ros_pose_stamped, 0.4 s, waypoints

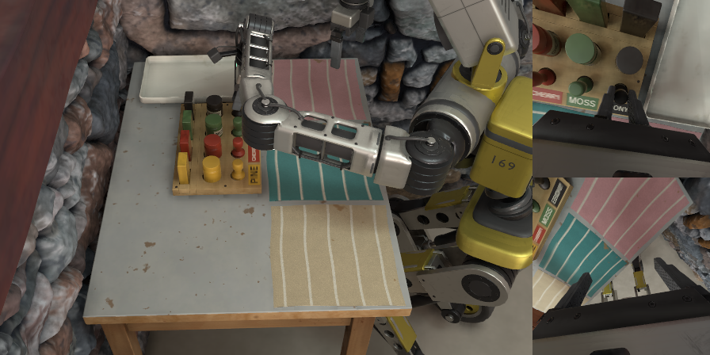R 345 -61 197, 0 0 -100, 0 -100 0, 110. L 552 95 59, 21 15 -97, 56 -83 0, 23. Base. Camera -120 994 1004, 37 -57 -74, -84 -54 0
right_pose: {position: {x: 0.3446, y: -0.0605, z: 0.1965}, orientation: {x: -1.000, y: 0.001, z: 0.000, w: 0.001}}
right_gripper: {position: 0.1100}
left_pose: {position: {x: 0.5523, y: 0.0948, z: 0.0591}, orientation: {x: -0.947, y: -0.293, z: -0.124, w: 0.038}}
left_gripper: {position: 0.0225}
base: {forward: 0.0000, left: 0.0000, turn_left: 0.000}

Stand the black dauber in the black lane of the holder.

right_pose: {position: {x: 0.3447, y: -0.0605, z: 0.1965}, orientation: {x: -1.000, y: 0.001, z: 0.000, w: 0.001}}
left_gripper: {position: 0.0335}
base: {forward: 0.0003, left: 0.0000, turn_left: 0.000}
